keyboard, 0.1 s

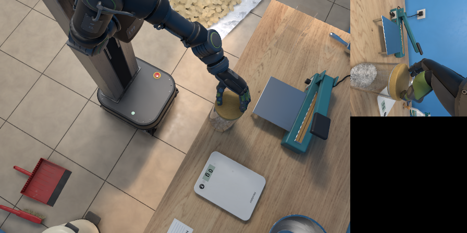R 185 789 271, -8 78 -62, 98 -5 -20, 57, tips 11 16 113, 23 93 112, 6 85 114, -11 87 111, -28 86 96. Camera 981, 1 96 27, 100 -1 0

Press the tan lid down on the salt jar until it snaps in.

> d1 r11 z8 thumb 0 -6 -1 index 2 4 -1 middle 0 6 -1 ring 0 5 -1 little 0 5 -2
